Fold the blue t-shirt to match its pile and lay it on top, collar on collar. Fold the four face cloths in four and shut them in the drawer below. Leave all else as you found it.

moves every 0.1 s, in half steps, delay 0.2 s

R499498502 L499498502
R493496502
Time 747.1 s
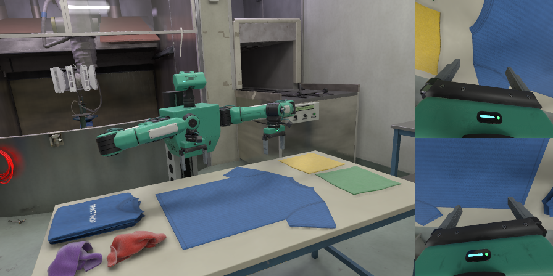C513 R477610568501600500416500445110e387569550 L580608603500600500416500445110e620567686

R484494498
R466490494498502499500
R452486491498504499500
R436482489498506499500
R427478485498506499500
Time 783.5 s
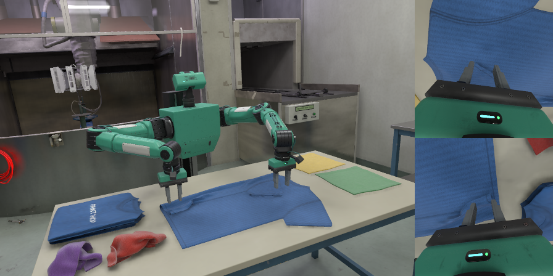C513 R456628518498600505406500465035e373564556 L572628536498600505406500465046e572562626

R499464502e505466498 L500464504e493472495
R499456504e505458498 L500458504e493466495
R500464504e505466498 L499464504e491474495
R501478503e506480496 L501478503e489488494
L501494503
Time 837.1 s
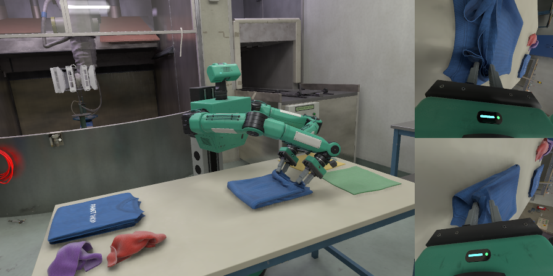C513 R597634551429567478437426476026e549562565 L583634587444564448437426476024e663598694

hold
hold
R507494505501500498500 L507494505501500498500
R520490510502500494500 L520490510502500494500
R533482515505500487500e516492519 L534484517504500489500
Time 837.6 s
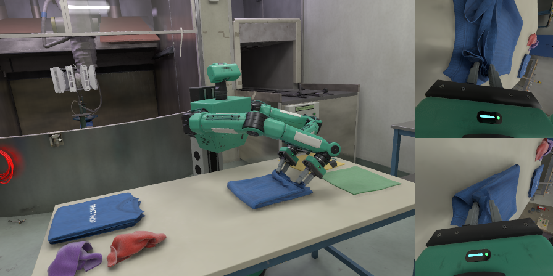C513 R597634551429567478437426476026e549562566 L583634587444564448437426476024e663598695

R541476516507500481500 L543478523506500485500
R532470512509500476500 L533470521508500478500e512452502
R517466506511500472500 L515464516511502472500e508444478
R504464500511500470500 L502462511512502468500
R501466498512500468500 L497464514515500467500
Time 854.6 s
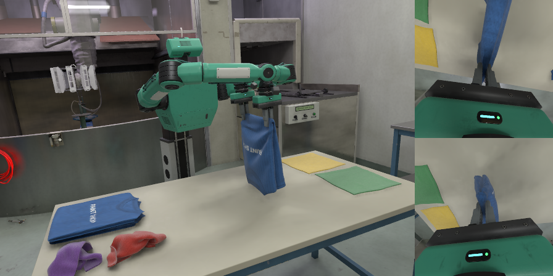C513 R561557538503600502407504464008e465499537 L543557585506600493407503464008e608512649

R509466510499498504500 L510468508499500504500
R504478506499500504500 L504478506
L499488502
R497496501
hold
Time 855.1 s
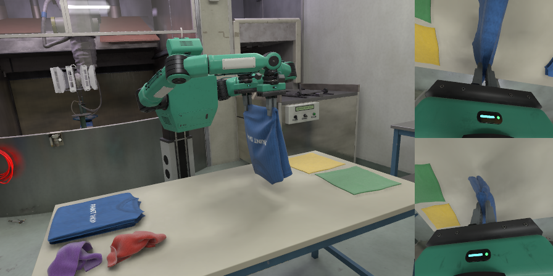C513 R564549540500600500407500463008e470496542 L546549586503600492407500464008e610510654

hold
hold
hold
R494496498
L495498502
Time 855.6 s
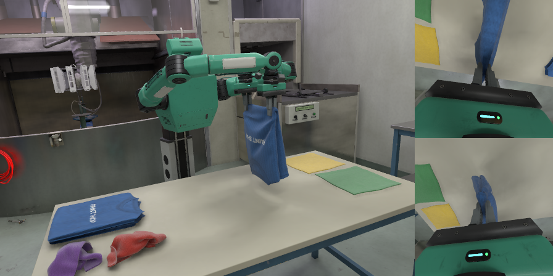C513 R564549540500600500407500463008e470496542 L546549586503600492407500464008e610509653

R494498500 L495498502499500502500
hold
hold
hold
hold
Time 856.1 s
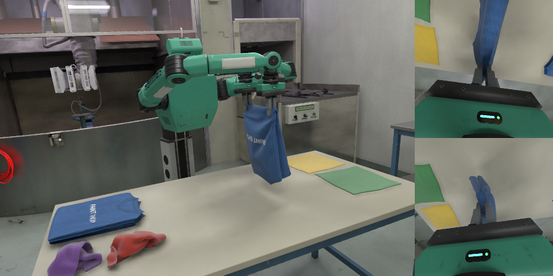C513 R563549540500600500407500463008e469496541 L545549586503600492407500464008e610510654

hold
hold
hold
hold
hold
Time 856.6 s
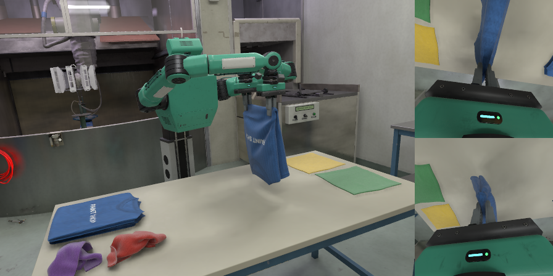C513 R563549540500600500407500463008e469496541 L545549586503600492407500464008e610510654

hold
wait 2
Re508518497
Re506534489
R497498501e507544488
Re511550489
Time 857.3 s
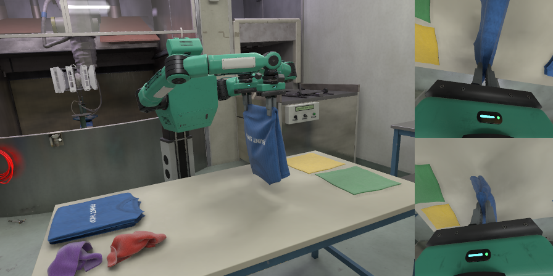C513 R563549540500600500407500463008e469499540 L545549586503600492407500464008e610510654

Re512548492
R495498502500504500500 L500496504500504500500
R493496506500508500500 L507496511500508500500
R489496511498514499500 L512498519500514500500
R488496515498520499500 L519498524500520500500
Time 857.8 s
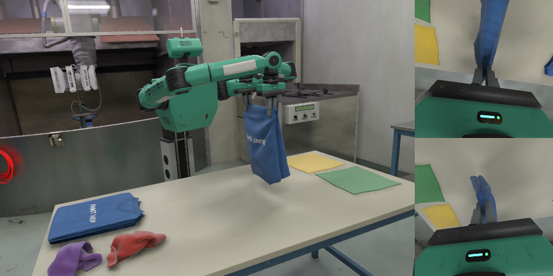C513 R563549540500600500406500465008e470506538 L546549587503600492406500466008e610510655

R485496518499524502500 L525498529500524500500
R484498520499528502500 L531498531500528500500
R483498523500530500500 L533498532500530500500
R482498525500530500500 L533496532500530500500
R481496527500530500500 L532496529500530500500
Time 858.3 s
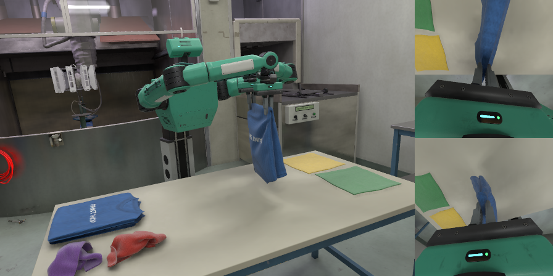C513 R560549545500600500401500486008e467505536 L553549594501600491401500486008e615514666

R481496527500530500500 L532498527500530500500
R481496527500528500500 L531498525500530500500e510512542
R480498529500528500500 L531498525500528500500e508510541
R482498532500530500500 L532496523500528500500e507510539
R481496533500530500500 L530496522500530500500
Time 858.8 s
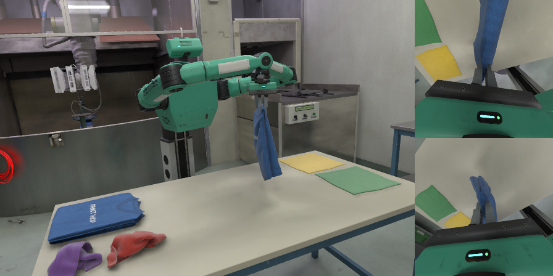C513 R556549552500600500401500513008e464503535 L563549601498600491401500514008e618517678

R483496534500530500500 L531498520500530500500
R483498534500530500500 L532498518501530498500
R484498537500530500500 L530496518501530498500
R483496539502530501500 L528496517500530500500
R483496539500530500500 L529498515500530500500
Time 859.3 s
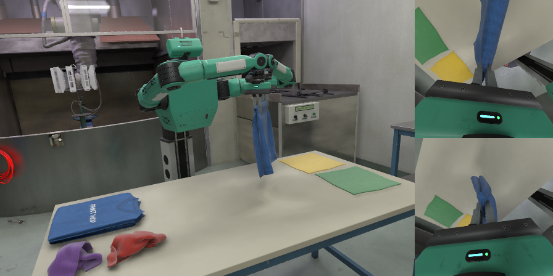C513 R552549561500600499408500540008e462501535 L572549606496600492409500541008e619520688

R485496539500530500500 L529498513500530500500
R486496542500530500500 L527498512500530500500
R486498544500530500497 L527496512501530498500
R487498544500530500500 L526496510501530498500
R487496544500530500500 L524496509500530500500
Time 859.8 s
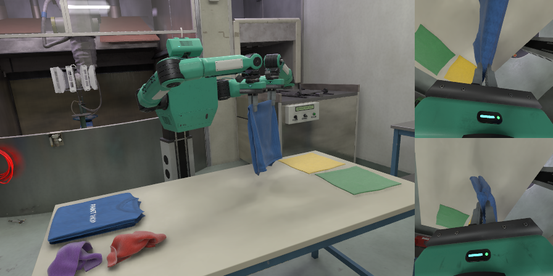C513 R549548572500600500423500564008e462498536 L581549610494600493424500564008e620523695

R489496545500530500500 L522498508500528500500
R491498546500530500500 L522498508498528499500e498500510
R492498548500528500500 L521496506498530499500e499500508
R492496548500530500500 L521496506500530500500e499502502
R494496549502530501500 L519498505501530498500e500504500
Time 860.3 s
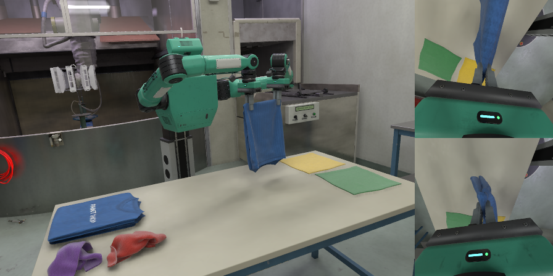C513 R547548584500600500444501583008e465494540 L588549612492600495444500583008e619524699

R496498550502530501500 L518498504501530498500e500502500
R497498548500530500500 L516496504500530500500
R498496551500530500500e520476527 L514496503500530500500
R500496551500530500500e522478527 L514496503498530499500
R499496553500530500500 L512496502498530499500
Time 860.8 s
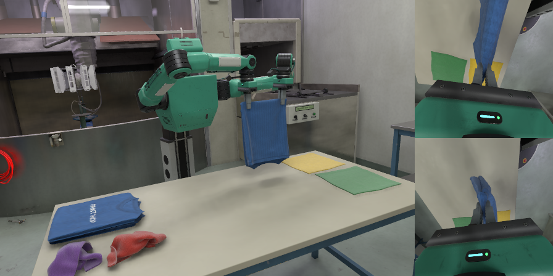C513 R547548598500600500469500595008e470489546 L594549613491600497469500595008e619525699

R502498552500530500500 L512498502500530500500
R504498551500530500500 L510498502501530498497
R506496552500530500500 L508498501501530498500
R505496553500530500500 L506496502500530500500
R506496552500528500500 L504496501500530500500e500492500
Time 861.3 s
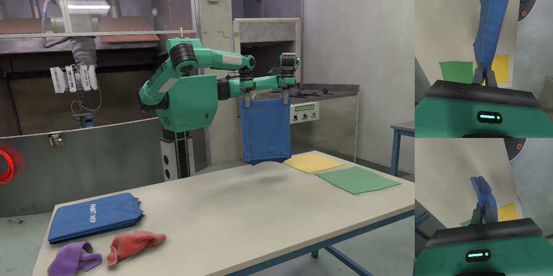C513 R549548612500600500497500600008e477484554 L598548614492600499497500600008e620526699

R508498552500530500500 L504496501500530500500e499484502
R511498551500530500500 L503496503500530500500
R512496552500530500500 L501496503500530500500
R514496552500530500500 L501498503500530500500
R515498551500530500500 L499498504500528500500
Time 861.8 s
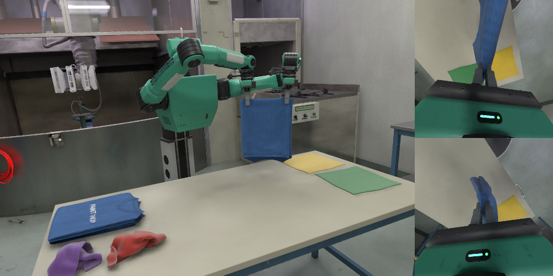C513 R552548626500600500524500597008e484479565 L600548614491600502525500597008e619524699

R513498544500526500500 L497496503500526500500e500494500
R510498536501522498500e522506526 L495496502498522499500e499486502
R507496526501516498500e518510515 L495496502499516497500
R502498518500510500500 L497498503501510498500e499488504
R499498508500506500500 L497498501500506500500
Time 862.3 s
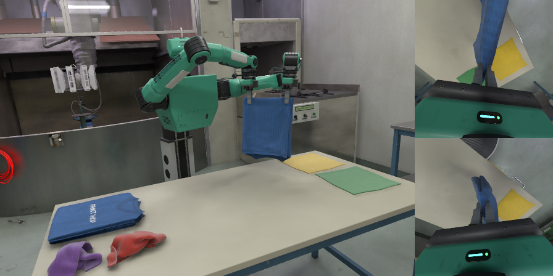C513 R556548637500600500546500589008e490479574 L600548615492600504546501589008e619522699

hold
hold
hold
hold
R497498501
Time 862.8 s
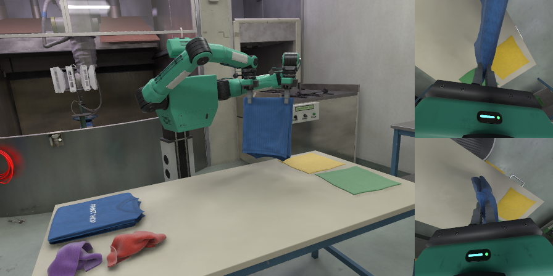C513 R557548639500600500549500587008e490479575 L600548615492600504549500587008e619521700

L496496499
hold
hold
hold
hold
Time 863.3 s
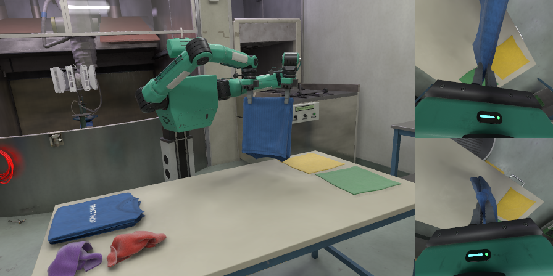C513 R557548639500600500549500587008e490479575 L600548615492600504549500587008e619521700

hold
B500498498
B500493494
B499485488
B498476481
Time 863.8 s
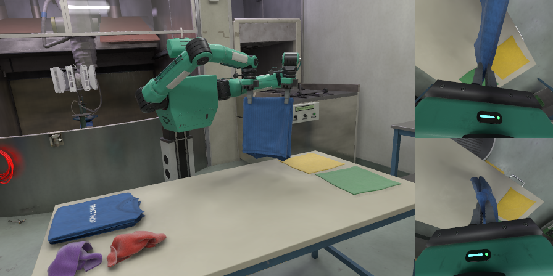C513 R557548638500600500550500587008e489479574 L600548614492600504550501587008e618521698

B497467473
B496459467
B496452461
B495446456
B494441452
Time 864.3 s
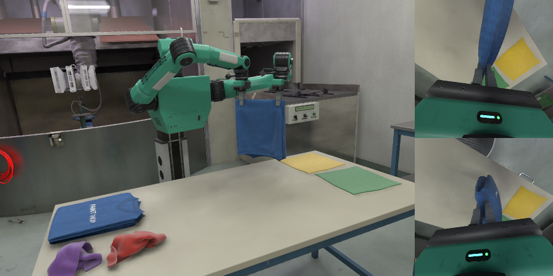C513 R538548621500600500558500582008e461478561 L579548592493600505558500582008e604521671

B494437449
B493434446
B492432443
B492430442
B493430443
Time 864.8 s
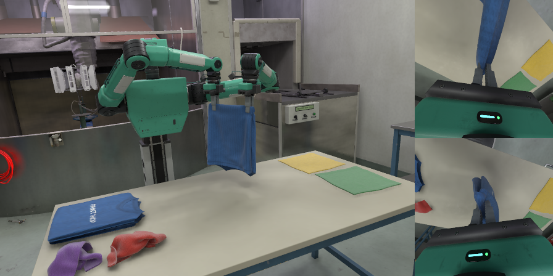C513 R498548591500600500572500569008e409478548 L532548556494600506572500569008e570521627

B493431444
B493433445
B494437448
B494442452
B495447457
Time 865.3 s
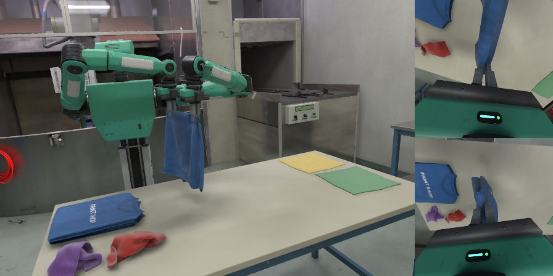C513 R446548568500600500585500553008e352479545 L472548527495600507585500552007e526521589

B496453462
B496460467
R499498502 B497468473
B498476480
B499485488
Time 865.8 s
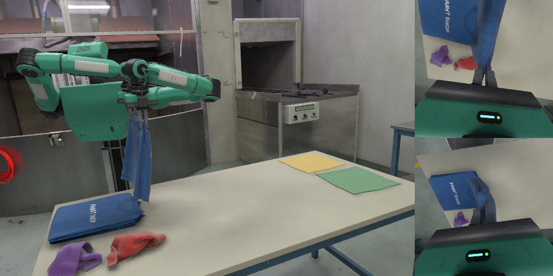C513 R409548559500600500592500540008e315479549 L428548514497600508592500539007e493521569

B500493495
hold
hold
hold
hold
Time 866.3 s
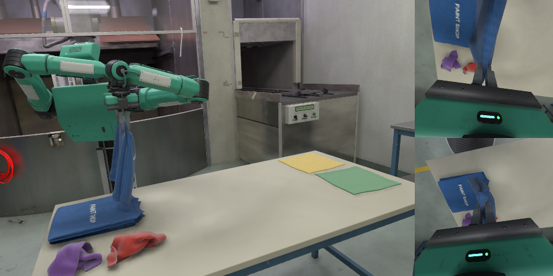C513 R401548558500600500593500537008e309479550 L419548512497600508593500537007e487521566

hold
hold
hold
hold
hold
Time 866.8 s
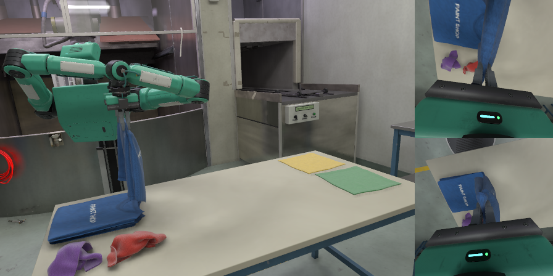C513 R401548558500600500593500537008e309479550 L419548512497600508593500537007e487521566

hold
hold
hold
hold
hold
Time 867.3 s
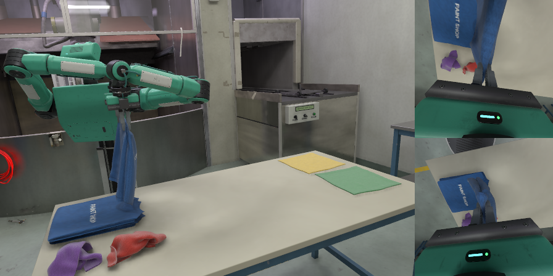C513 R401548558500600500593500537008e309479550 L419548512497600508593500537007e487521566

hold
hold
hold
hold
hold
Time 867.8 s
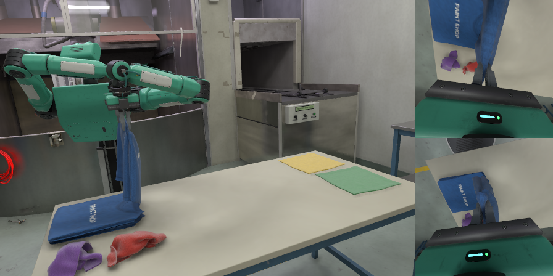C513 R401548558500600500593500537008e309479550 L419548512497600508593500537007e487521566

hold
hold
hold
hold
hold
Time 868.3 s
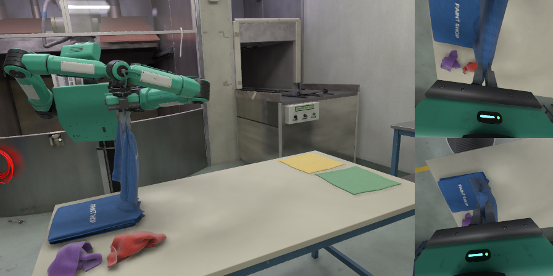C513 R401548558500600500593500537008e309479550 L419548512497600508593500537007e487521566

hold
hold
hold
hold
hold
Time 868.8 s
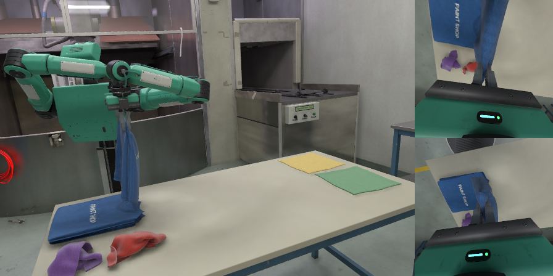C513 R401548558500600500593500537008e309479550 L419548512497600508593500537007e487521566

hold
hold
hold
hold
hold
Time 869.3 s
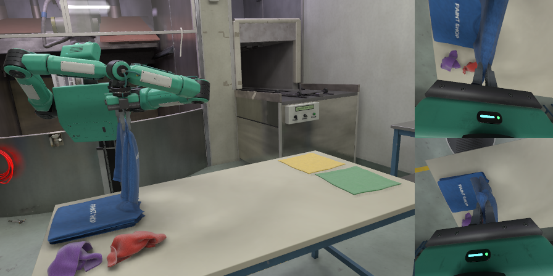C513 R401548558500600500593500537008e309479550 L419548512497600508593500537007e487521566

hold
Re500512494
Re499532480
Re501550470
Re501558468
